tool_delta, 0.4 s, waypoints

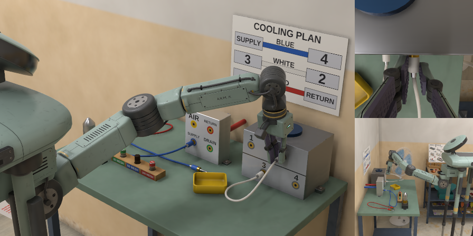R 282 788 1442, 14 98 16, 75 0 -66, 14. Base. Camera 917, 0 42 91, 100 0 0

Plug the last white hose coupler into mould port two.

R499500499500500500515 B500500500
